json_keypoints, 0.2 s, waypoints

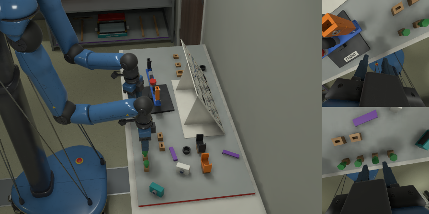R 455 -299 113, 0 0 -100, 0 -100 0, 38. L 440 -58 146, 9 0 -100, -63 -78 -6, 38. Base. Camera 387 -1350 1348, 9 71 -70, 99 -12 0
{"right": {"points": [455.8, -298.4, 232.9, 455.4, -269.4, 112.9, 455.5, -327.7, 113.0]}, "left": {"points": [428.5, -57.1, 265.1, 421.7, -80.1, 144.0, 457.8, -35.1, 147.2]}, "base": [0.0, 0.0, 0.000]}

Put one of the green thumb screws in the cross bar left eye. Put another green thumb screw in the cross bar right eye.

{"right": {"points": [456.3, -297.4, 232.3, 455.9, -269.4, 112.0, 455.9, -327.8, 112.6]}, "left": {"points": [441.0, -116.7, 257.3, 425.3, -137.0, 136.5, 468.7, -99.0, 138.3]}, "base": [-0.1, -0.1, 0.000]}
